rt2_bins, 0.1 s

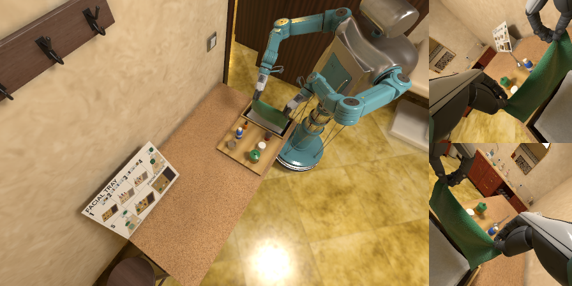R 544 -33 227, 10 8 -99, 62 78 13, 0, tips 17 45 122, 20 58 126, 4 53 123. L 421 118 226, 10 9 -99, -88 -45 -13, 0, tips 15 -43 123, 22 -56 125, 3 -55 124. Base. Camera 995 701 1223, -12 -45 -89, -97 24 1

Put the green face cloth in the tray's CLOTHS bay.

0 128 130 125 128 127 132 255 128 128 128 128 128 128 128 128 128 128 128 126 127 128 131 255 128 128 128 128 128 128 128 128 128 128 128 128
